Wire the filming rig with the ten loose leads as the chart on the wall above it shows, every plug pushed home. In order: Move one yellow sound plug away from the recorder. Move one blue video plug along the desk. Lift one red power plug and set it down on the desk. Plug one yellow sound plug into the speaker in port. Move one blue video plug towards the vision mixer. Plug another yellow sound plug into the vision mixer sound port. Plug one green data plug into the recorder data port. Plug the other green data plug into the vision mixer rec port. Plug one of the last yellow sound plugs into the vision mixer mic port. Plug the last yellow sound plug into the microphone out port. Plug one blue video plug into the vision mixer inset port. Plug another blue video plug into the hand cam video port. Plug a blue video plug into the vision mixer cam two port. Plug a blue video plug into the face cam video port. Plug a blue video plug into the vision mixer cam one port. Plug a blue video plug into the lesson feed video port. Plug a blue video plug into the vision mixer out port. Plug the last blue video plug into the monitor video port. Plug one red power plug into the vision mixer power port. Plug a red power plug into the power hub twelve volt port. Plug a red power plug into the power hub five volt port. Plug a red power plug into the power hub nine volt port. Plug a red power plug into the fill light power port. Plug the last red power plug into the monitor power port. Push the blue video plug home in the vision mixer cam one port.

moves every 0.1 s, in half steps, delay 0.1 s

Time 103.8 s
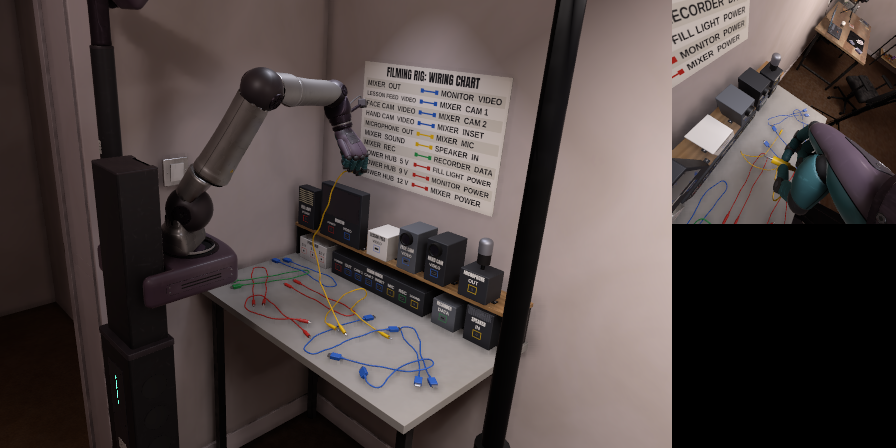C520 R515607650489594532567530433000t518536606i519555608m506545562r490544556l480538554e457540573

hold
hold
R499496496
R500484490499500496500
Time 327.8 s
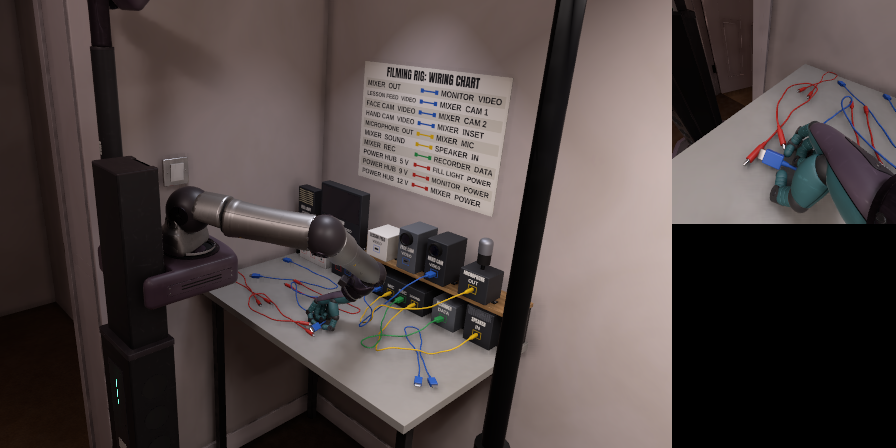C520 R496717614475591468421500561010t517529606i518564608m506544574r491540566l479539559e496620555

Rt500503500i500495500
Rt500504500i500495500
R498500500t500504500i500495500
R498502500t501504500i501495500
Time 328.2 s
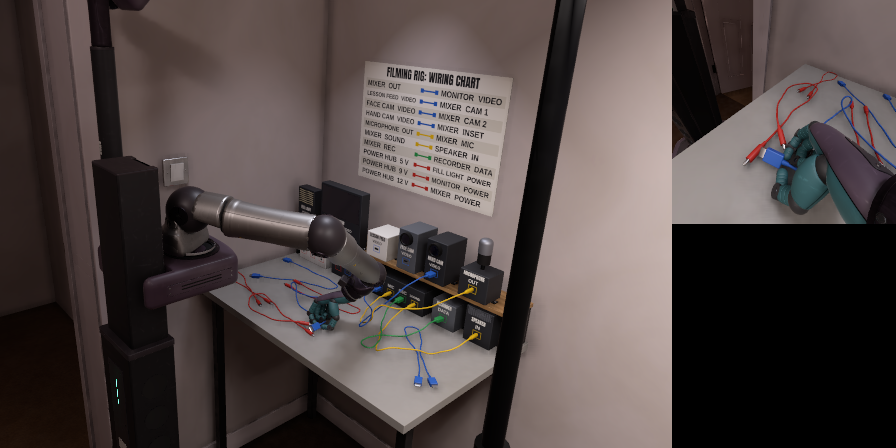C520 R496717614475591468421500561004t517531607i518558608m506544574r491540566l479539559e496620555

Rt500504500i501495500
R498504500i501495499
Rt500499500i501495499
Rt500506497i501493496r500501499
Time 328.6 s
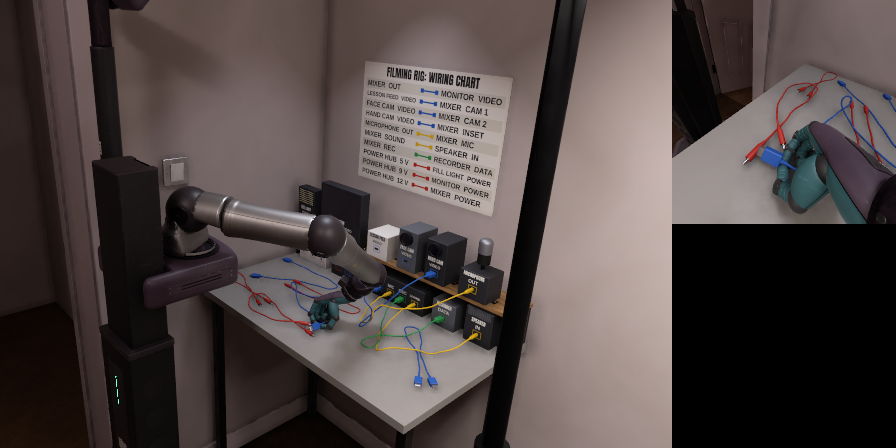C520 R496717614475591468421500561000t518535607i519553608m506544574r491540566l479539559e496620555

Rt502517490i503484488m500500497r500500497l500500498
Rt503527481i505478479l501500497
Rt504527480i506478479m500500497r500500497
Rt504527480m500500497r500500497l501501497
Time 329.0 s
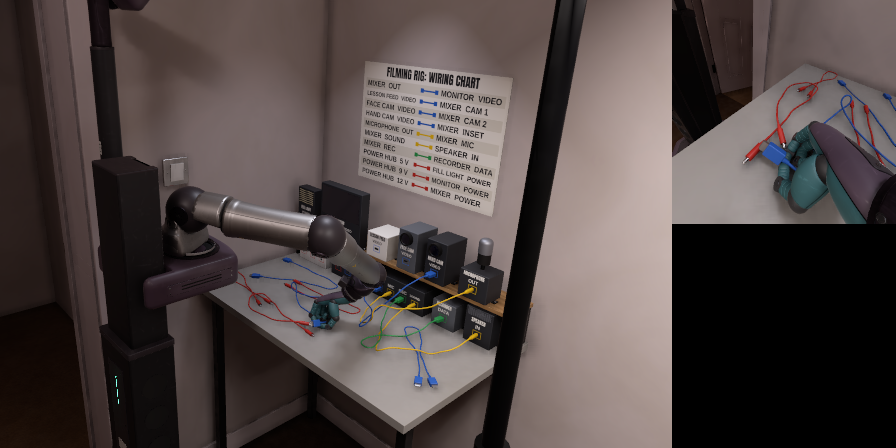C520 R496717614475591468421500561000t518538605i520548606m506544571r491540564l479539557e496620555

R496502501t504527480m500500497
Rt504527479i506476478m500500497r499500497l500500498
Ri506476477m500500497r499500497l500500498
Rt504527478m500500497l500500498
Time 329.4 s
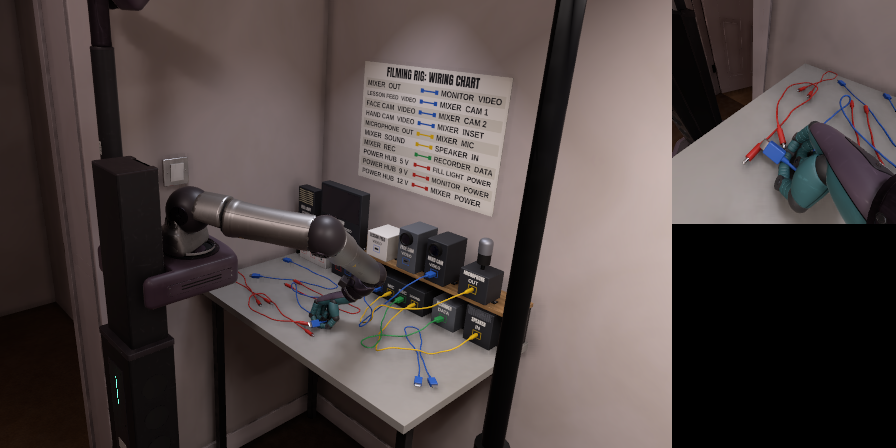C520 R496717614475591468421500561000t518539606i520549607m506544568r490540561l479540555e496620555

Rm500500497r500501497l500501498
Rt505527478m500500497l500501498
R498498500
Rm500501498r500501499l500501499
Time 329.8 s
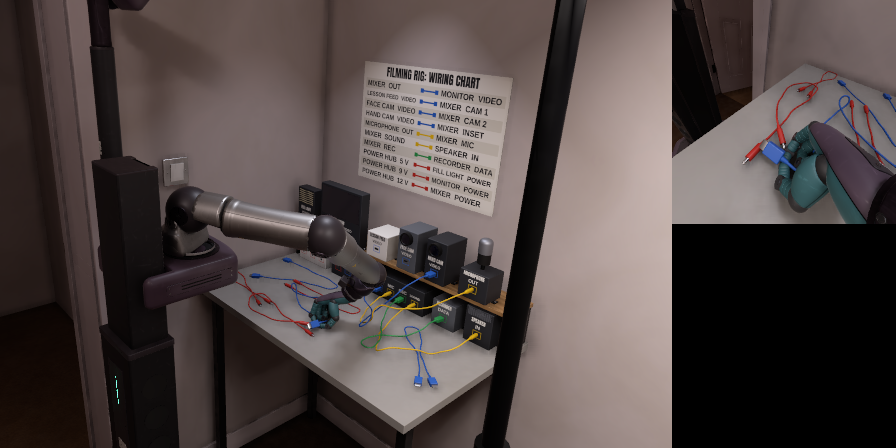C520 R496717614475591468421500561000t518539606i520549607m507544565r490541558l478541552e496620555

Rl500501499
Rt505527478i507475476r500501499
Rr500502499
Rt504525480i506478478r500501500
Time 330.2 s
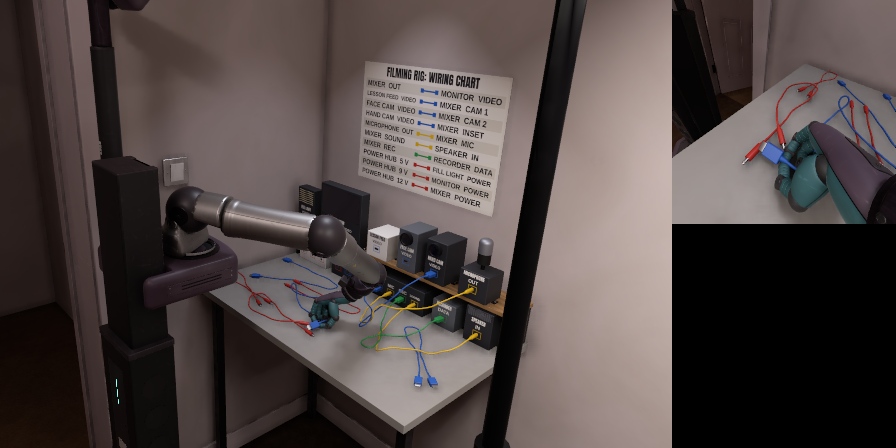C520 R496717614475591468421500561000t518540606i520549607m507545563r490541557l478542551e496620555

Rt502512490i503491490m500498503r500499502l501499503
Rt500495500i499510499m500499509r500498506l501497505
R498500500t499486501i497519500m500499507l501498507
Rt499487502m500500505
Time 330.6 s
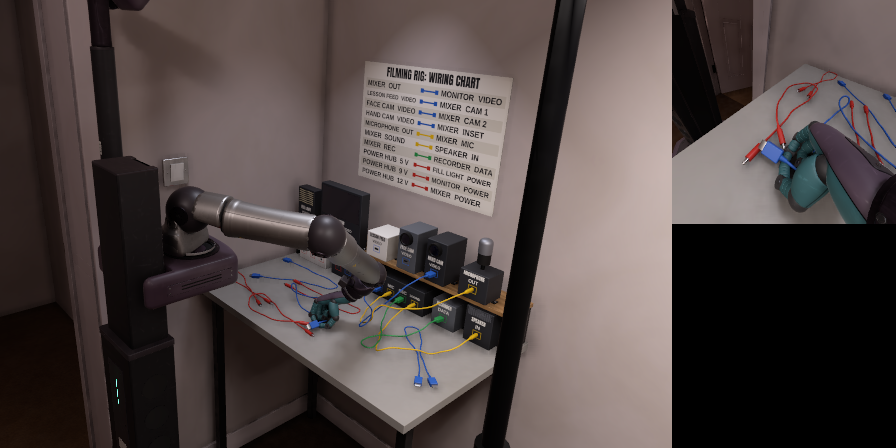C520 R496717614475591468421500561000t518540605i520551606m507543566r490541559l479540553e496620555

Rt499488502i498511502m500500503r500500502l500500504
Rt499492502m500500504r500500502l500500502
Rt500494501r500500502
Rt500495500r500500502
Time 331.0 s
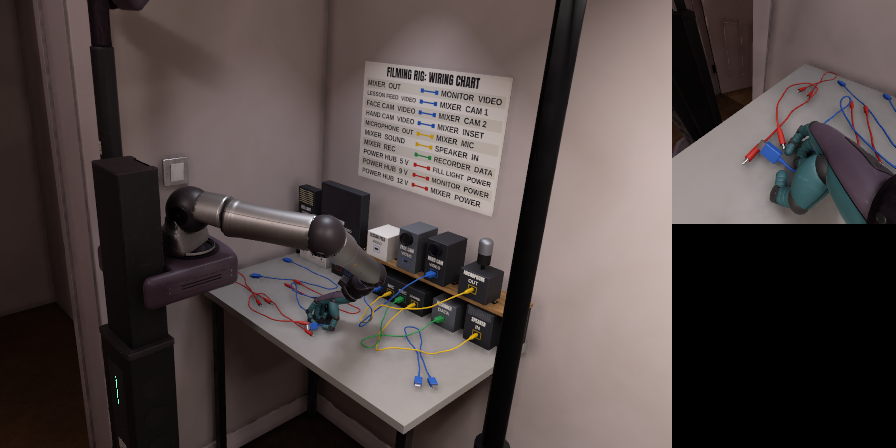C520 R496717614475591468421500561014t517527606i517568608m507543573r490540563l479539559e496620555

Rt499496500r500500502
Ri500501500
Rt499498500i500500499
Rt500503500i501496499m500500499l500500499
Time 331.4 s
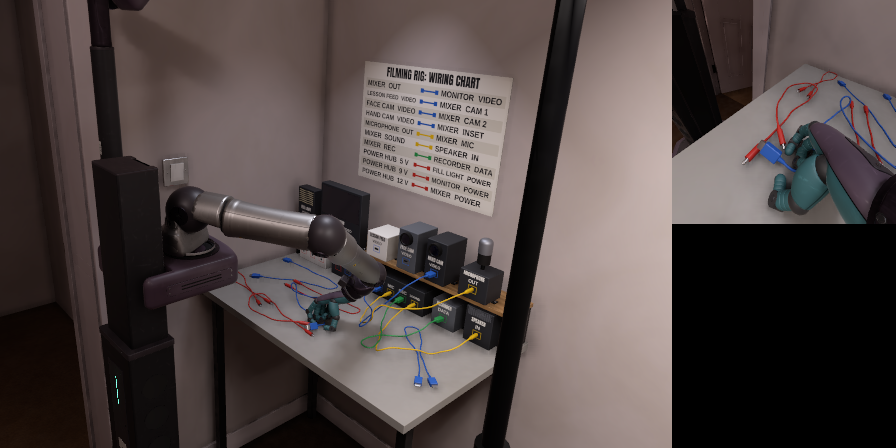C520 R496717614475591468421500561018t517523606i517568608m507543574r490540565l479539559e496620555

Rt500508498i501492497m500500497r500500497l500500497
Rt501513497i502489496
Rt501512496m500500497l501501497
Rt499494502i498509503m499500502r500500502l500500502
